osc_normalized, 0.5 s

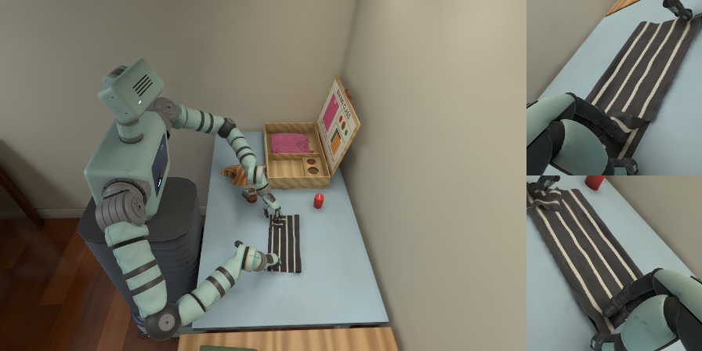R 463 -197 20, -5 12 -99, 95 32 -1, 19, tips 12 24 105, 18 55 105, 3 55 105. L 483 33 19, -7 -12 -99, -86 51 0, 19, tips 13 -24 104, 18 -55 105, 3 -55 105. Base. Camera 411 -762 1042, 3 72 -70, 100 -3 2

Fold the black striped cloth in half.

[-0.081, -0.040, 0.013, 0.000, 0.000, 0.000, 0.52, -0.001, -0.007, 0.000, 0.000, 0.000, 0.000, 0.000, 0.000, 0.000, -0.108, 0.081, 0.008, 0.000, 0.000, 0.000, 0.52, 0.000, 0.000, 0.000, 0.000, 0.000, 0.000, 0.000, 0.000, 0.000, 0.000, 0.000, 0.000]
